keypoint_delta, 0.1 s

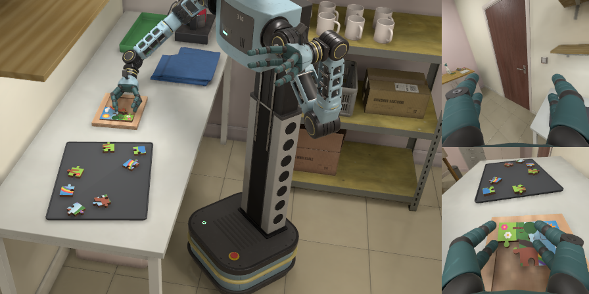R -336 1326 1998, -6 51 -86, -99 5 10, 59, tips 19 -38 131, 19 38 131, -19 38 131, -19 -38 131. L 148 753 1346, -87 7 -49, -48 12 87, 112, tips 19 66 131, 19 -66 131, -19 -66 131, -19 66 131. Base. Camera 1381, 3 60 80, 100 -4 0

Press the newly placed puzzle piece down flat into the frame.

R499509498504500500495501502t500500500i500500500m500500501r500500500 L499500500 B500500500
